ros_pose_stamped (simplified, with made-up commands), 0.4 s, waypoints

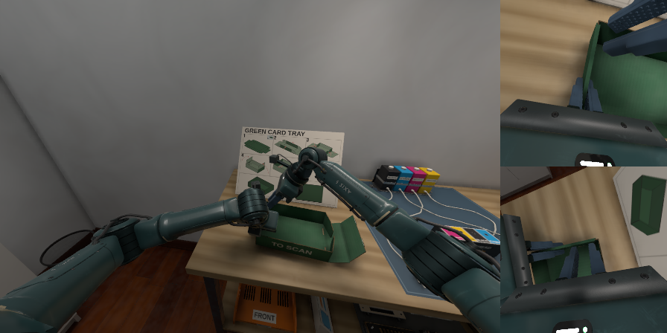R 569 41 83, 4 50 -86, 100 -7 0, 20. L 504 67 31, 51 -3 -86, -6 -100 -1, 6. Base. Camera 118 19 464, 86 18 -48, 21 -98 0
right_pose: {position: {x: 0.5686, y: 0.0410, z: 0.0833}, orientation: {x: -0.707, y: -0.657, z: -0.192, w: 0.178}}
right_gripper: {position: 0.0203}
left_pose: {position: {x: 0.5039, y: 0.0671, z: 0.0310}, orientation: {x: 0.965, y: -0.031, z: 0.262, w: 0.005}}
left_gripper: {position: 0.0061}
base: {forward: 0.0000, left: 0.0000, turn_left: 0.000}

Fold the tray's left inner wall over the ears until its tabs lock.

right_pose: {position: {x: 0.5720, y: 0.0534, z: 0.0534}, orientation: {x: -0.704, y: -0.655, z: -0.204, w: 0.185}}
right_gripper: {position: 0.0160}
left_pose: {position: {x: 0.5038, y: 0.0669, z: 0.0310}, orientation: {x: 0.965, y: -0.031, z: 0.262, w: 0.006}}
left_gripper: {position: 0.0073}
base: {forward: 0.0000, left: -0.0001, turn_left: 0.000}
